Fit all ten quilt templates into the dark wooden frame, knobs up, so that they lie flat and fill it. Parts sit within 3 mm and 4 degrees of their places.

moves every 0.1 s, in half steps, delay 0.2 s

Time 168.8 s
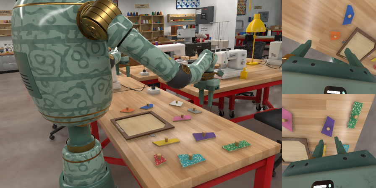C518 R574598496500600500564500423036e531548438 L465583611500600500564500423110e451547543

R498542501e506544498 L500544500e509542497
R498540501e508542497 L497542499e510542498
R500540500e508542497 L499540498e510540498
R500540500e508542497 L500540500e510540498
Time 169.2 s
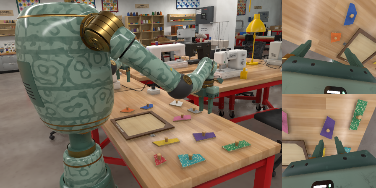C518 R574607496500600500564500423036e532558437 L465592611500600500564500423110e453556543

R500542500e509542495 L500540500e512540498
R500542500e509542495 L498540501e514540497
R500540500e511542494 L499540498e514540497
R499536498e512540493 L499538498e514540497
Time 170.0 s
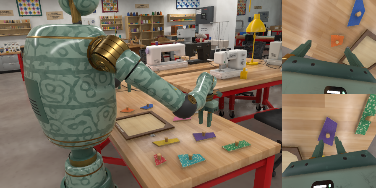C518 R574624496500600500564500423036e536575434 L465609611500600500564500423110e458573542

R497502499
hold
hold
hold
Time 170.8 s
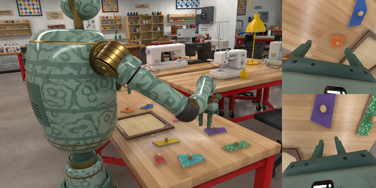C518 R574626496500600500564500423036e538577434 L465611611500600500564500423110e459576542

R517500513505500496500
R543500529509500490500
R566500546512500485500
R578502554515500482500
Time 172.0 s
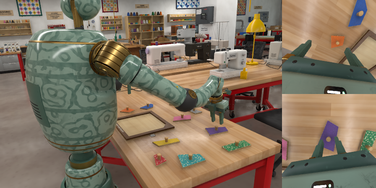C518 R594627511516598513564500423036e539573448 L465611611500600500564500423110e459577542

R500508500
R502520499
R502532499
R500538500
R499534498
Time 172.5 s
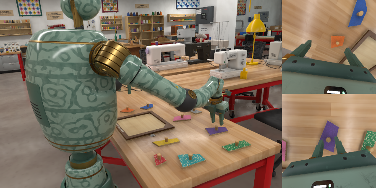C518 R595629511516598513564500423036e539573448 L465611611500600500564500423110e459577542

R497526499
hold
R500502500
hold
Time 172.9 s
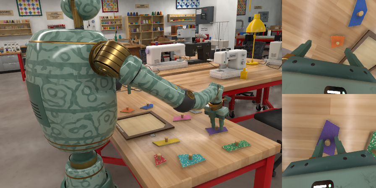C518 R595637510516598513564500423036e538575450 L465611611500600500564500423110e459577542

R500500500500500500464
hold
hold
hold
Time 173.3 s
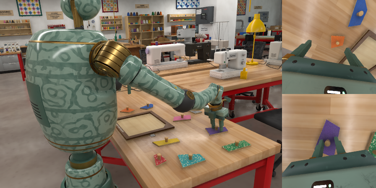C518 R595637511516598513564500423022e537575450 L465611611500600500564500423110e459577542

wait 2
R500490500
R497476499
R490452502500496500500
R475438501500488500500
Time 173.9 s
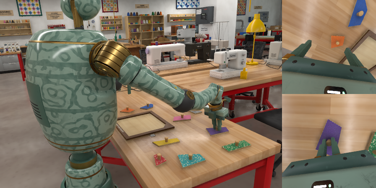C518 R595637511516598513564500423016e538575450 L465611611500600500564500423110e459577542

R440446505501470502500
R405466507501452502500
R375484508500438500500
R360494509499430503500
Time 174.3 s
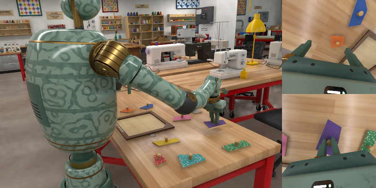C518 R589626511515598515571500430016e538576444 L465611611500600500564500423110e459577542

R352500510499426503500
R352500510499426503500
R352500510499426503500
R352500508499426503500
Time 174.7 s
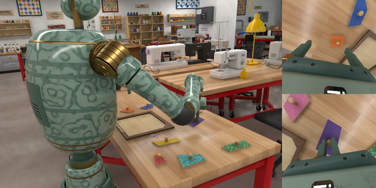C518 R561624513507598520596499471016e534582434 L465611611500600500564500423110e459577542

R350500509501426502500
R350498509501426502500
R352498508499426503500
R353500505498426501500
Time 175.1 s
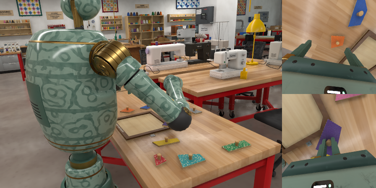C518 R530624514496598521597499524016e530586432 L465611611500600500564500423110e459577542

R353500505500426500500
R359500505501430502500e464522554
R389512505501444502500e458524543
R420526504500460500500e461524527
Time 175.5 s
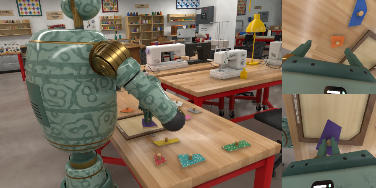C518 R499625516486598515572499570016e526589440 L465611611500600500564500423110e459577542

R456530501500478500500e471518509
R480524499e482514498
R496512500e492506495 L500498500
R499504498
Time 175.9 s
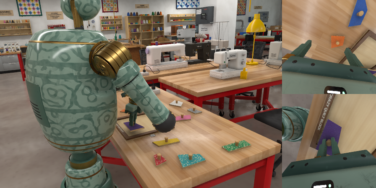C518 R482629516482598510547500588016e518594446 L465611611500600500564500423110e459577542

hold
hold
R494506502
R489514504
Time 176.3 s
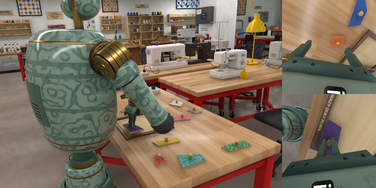C518 R481631516482598510546500589016e517595446 L465611611500600500564500423110e459576542

R491514503
R496512501
R499512498
R499512498
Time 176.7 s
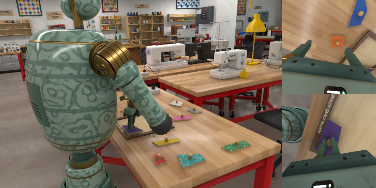C518 R480633517482598510546500589016e516596446 L465611611500600500564500423110e459576542

R499508496
R499506496
R499504496
hold
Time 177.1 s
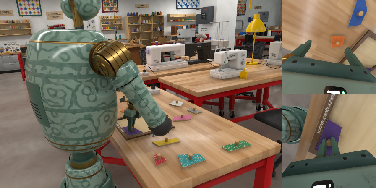C518 R480636517482598510547500589016e515596445 L465611611500600500564500423110e459576542

hold
hold
R499500498500500500520
hold
hold
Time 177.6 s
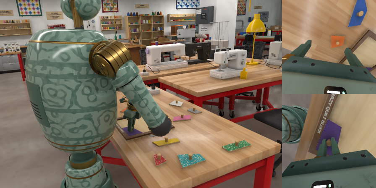C518 R480636516482598510546500589016e514596444 L465611611500600500564500423110e459576542

hold
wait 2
R500488500
R501476502
R508462505499496498500
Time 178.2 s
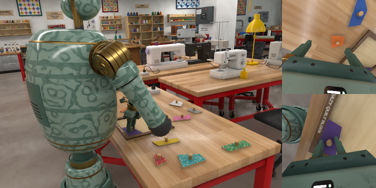C518 R479636516482598510546500589036e514596444 L465611611500600500564500423110e459576542

R521458509499490498500
R551470524497478492500e528474535
R582488538493464488500e527470543
R604496551494454485500e522466549
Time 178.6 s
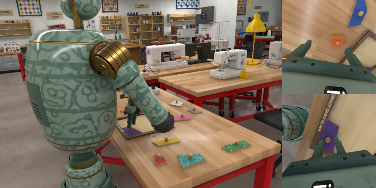C518 R481630517482598509545499589036e518593448 L465611611500600500564500423110e459576542

R618498559496448482500e519464551
R623500561499446481500e512468551
R625500561501446478500e509470548
R625500562502446478500
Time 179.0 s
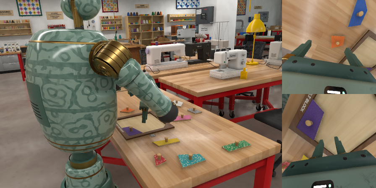C518 R502628527491600501514500599036e523587458 L465611611500600500564500423110e459576542

R624498565505446479500
R624498565508446480500
R624498563509448479500
R614498560510450481500
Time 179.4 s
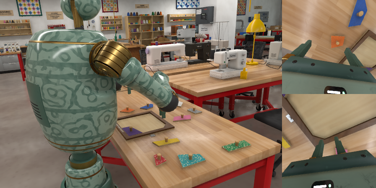C518 R528628541504600501474500597036e525579468 L465611611500600500564500423110e459577542

R599498553512456485500
R567498537508470488500
R537498520505484492500
R514498508
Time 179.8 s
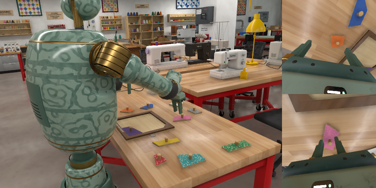C518 R552628553513599510442500581036e526569478 L465611611500600500564500423110e459577542

R504500500
hold
R500500500502500499500
hold
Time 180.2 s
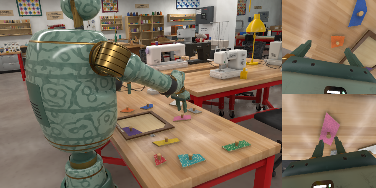C518 R557628556516598513436500577036e526566480 L465611611500600500564500423110e459577542

hold
R501508502
R502518506
R502530506
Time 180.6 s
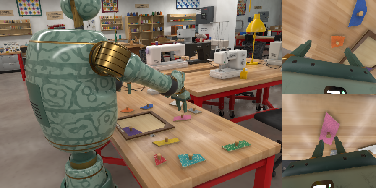C518 R557628556516598513436500577036e526567480 L465611611500600500564500423110e459577542

R501536504
R500532500
R498522501
hold
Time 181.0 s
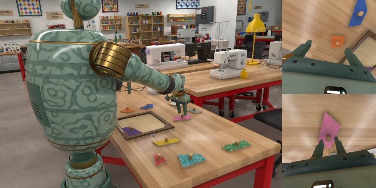C518 R558634557516598513436500577036e523566483 L465611611500600500564500423110e459577542

R499502498
R499500498
R500500500500500500464
hold
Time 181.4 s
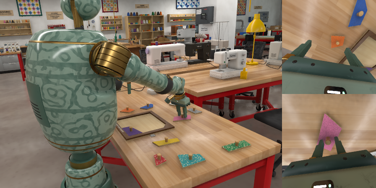C518 R557637557516598514436500577036e522566485 L465611611500600500564500423110e459577542

hold
hold
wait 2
R499490498
R497476499
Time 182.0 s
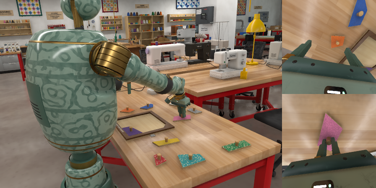C518 R558637557516598513436500577016e522566485 L465611611500600500564500423110e459577542

R492454496500504500500
R483440489500510500500
R456450474500520500500
R427470459498532501500
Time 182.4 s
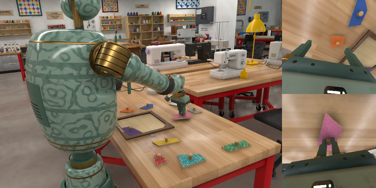C518 R557632557516598513437500578016e524567482 L465611611500600500564500423110e459577542

R407488449498542501500
R396496444498548501500
R391500440498550501500e479546465
R390500438499552503500
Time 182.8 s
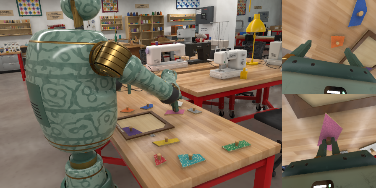C518 R543625550519598510455500589016e526575472 L465611611500600500564500423110e459577542

R391500440499552503500
R391500442498550501500e472530487
R390500445498548501500e504500499
R394502445498546501500e534466511
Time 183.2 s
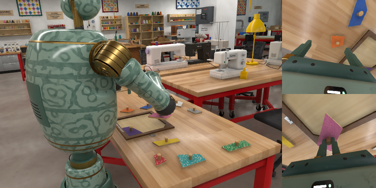C518 R521625537521598503490499599016e521585465 L465611611500600500564500423110e459576542

R416516452498540501500e531466514
R440528465497530503500e505490509
R463532480497516503500e489510500
R484524491
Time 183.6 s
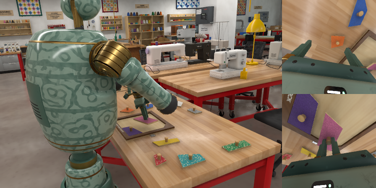C518 R500626526522598497522498598016e524582466 L465611611500600500564500423110e459576542

R497514497
hold
R500500500
hold
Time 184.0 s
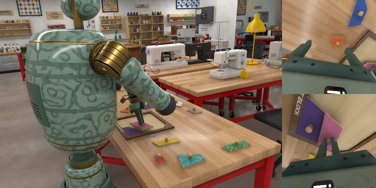C518 R495631523520598494529500596016e522584465 L465611611500600500564500423110e459577542

hold
R501504497
R503508497502502499500
R501510497
R499510498
R499512498
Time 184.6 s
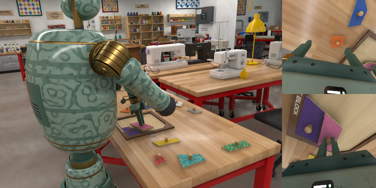C518 R496632523520598494529500596016e522584465 L465611611500600500564500423110e459577542

R499512498
R499508498
R499506498
hold
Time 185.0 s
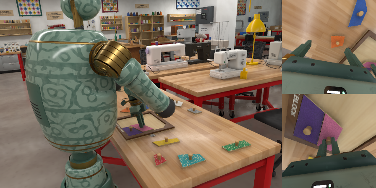C518 R496635523520598494530499595016e521586463 L465611611500600500564500423110e459577542

R499502498
hold
hold
R499502498500500500520
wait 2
